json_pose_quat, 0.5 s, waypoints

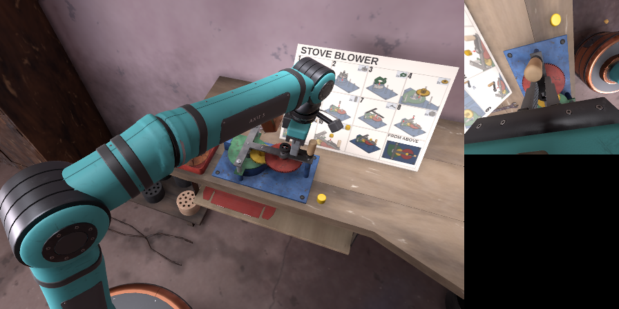R 744 -134 918, -7 3 -100, -96 -28 6, 15. Camera 235 -382 1583, 45 44 -77, 63 -78 -7
{"arm": {"position": [0.744, -0.134, 0.918], "rotation": [0.007, 0.800, -0.598, -0.038], "gripper": 0.015}}

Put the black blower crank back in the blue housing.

{"arm": {"position": [0.741, -0.133, 0.915], "rotation": [0.006, 0.800, -0.598, -0.034], "gripper": 0.000}}
